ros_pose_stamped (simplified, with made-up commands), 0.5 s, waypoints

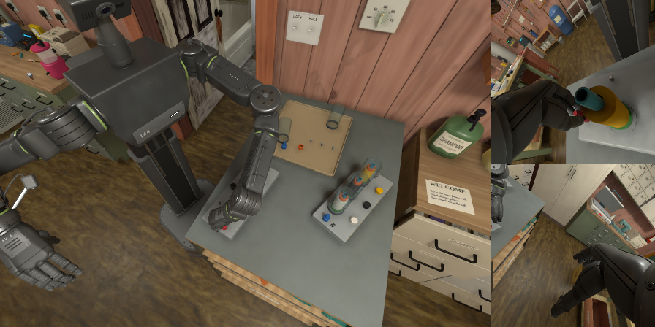R 325 -384 1173, 0 0 -100, 100 0 0, 81, tips 13 -10 103, 18 89 104, 3 90 105, -11 90 102, -24 88 86. L 440 -69 928, 9 0 -100, 76 64 7, 9, tips 13 -27 105, 21 -48 105, 5 -51 105, -8 -36 47, -18 -35 43. Base. Camera 697 -198 1651, -41 41 -81, 75 67 -4
right_pose: {position: {x: 0.3245, y: -0.3835, z: 1.1731}, orientation: {x: -0.707, y: -0.707, z: 0.001, w: 0.002}}
right_gripper: {position: 0.0806}
right_thumb: {thumb_x: 0.0125, thumb_y: -0.0104, thumb_z: 0.1033}
right_index: {index_x: 0.0177, index_y: 0.0890, index_z: 0.1043}
right_middle: {middle_x: 0.0033, middle_y: 0.0896, middle_z: 0.1053}
right_ring: {ring_x: -0.0105, ring_y: 0.0899, ring_z: 0.1022}
right_little: {little_x: -0.0237, little_y: 0.0879, little_z: 0.0858}
left_pose: {position: {x: 0.4403, y: -0.0691, z: 0.9282}, orientation: {x: 0.421, y: 0.906, z: 0.020, w: 0.038}}
left_gripper: {position: 0.0095}
left_thumb: {thumb_x: 0.0128, thumb_y: -0.0271, thumb_z: 0.1052}
left_index: {index_x: 0.0205, index_y: -0.0480, index_z: 0.1046}
left_middle: {middle_x: 0.0054, middle_y: -0.0505, middle_z: 0.1049}
left_ring: {ring_x: -0.0081, ring_y: -0.0363, ring_z: 0.0470}
left_little: {little_x: -0.0183, little_y: -0.0349, little_z: 0.0431}
base: {forward: 0.0000, left: 0.0000, turn_left: 0.000}

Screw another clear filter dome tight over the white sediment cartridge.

right_pose: {position: {x: 0.3233, y: -0.3836, z: 1.1738}, orientation: {x: -0.707, y: -0.707, z: 0.001, w: 0.001}}
right_thumb: {thumb_x: 0.0125, thumb_y: -0.0103, thumb_z: 0.1033}
left_pose: {position: {x: 0.4353, y: -0.0334, z: 1.0282}, orientation: {x: 0.323, y: 0.945, z: 0.022, w: 0.032}}
left_gripper: {position: 0.0594}
left_thumb: {thumb_x: 0.0128, thumb_y: -0.0011, thumb_z: 0.1046}
left_index: {index_x: 0.0196, index_y: -0.0766, index_z: 0.1053}
left_middle: {middle_x: 0.0055, middle_y: -0.0782, middle_z: 0.1051}
left_ring: {ring_x: -0.0081, ring_y: -0.0338, ring_z: 0.0534}
left_little: {little_x: -0.0179, little_y: -0.0332, little_z: 0.0476}
base: {forward: -0.0003, left: 0.0001, turn_left: 0.000}
